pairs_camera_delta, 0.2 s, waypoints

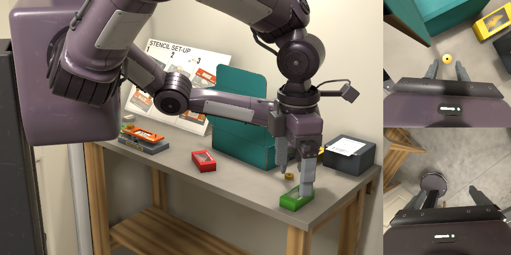R 177 79 940, 1 92 38, 19 37 -91, 110. L 292 118 1573, -7 70 71, 98 -9 18, 42. Base. Camera 753, -1 -93 -38

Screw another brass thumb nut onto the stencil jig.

R: position x=+0 y=+0 z=+0 rotation rx=-0.1 ry=+0.0 rz=+0.0 | L: position x=+1 y=+1 z=+2 rotation rx=-0.5 ry=+0.4 rz=+0.3 | base forward=+0 left=+0 turn_left=+0.0
